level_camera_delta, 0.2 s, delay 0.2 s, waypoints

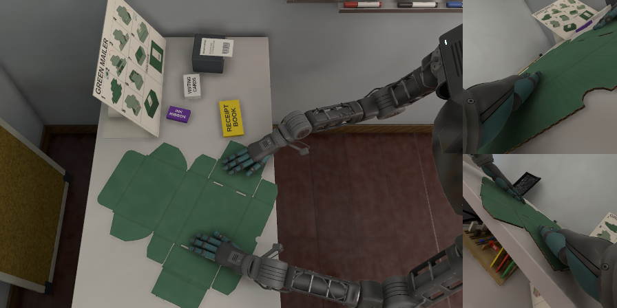R 65 1416 647, -33 93 -15, -84 -36 -40, 32, tips 55 104 74, 27 145 95, 5 156 99, -17 146 96. L -34 1416 347, -32 93 15, 85 36 -39, 32, tips 55 -104 75, 27 -145 95, 5 -156 99, -18 -147 95. Base. Camera 2147, 0 90 44, 100 0 0

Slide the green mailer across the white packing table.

R508506502501501497497t500500500i501498503m500495505r499497503 L510506500500500497497i500503504m499504505r499503503 B500500500
